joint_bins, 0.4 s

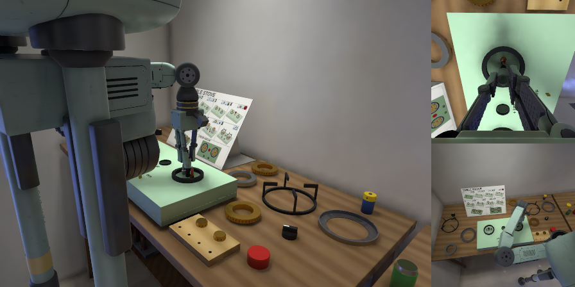R joints -90 104 73 134 68 92 56, 532 111 132, 0 0 -100, -98 20 0, 20. Torso joints 617. Base. Camera -72 -451 445, 76 57 -31, 61 -79 3

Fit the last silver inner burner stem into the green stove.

129 125 135 131 135 124 127 0 128 128 128 128
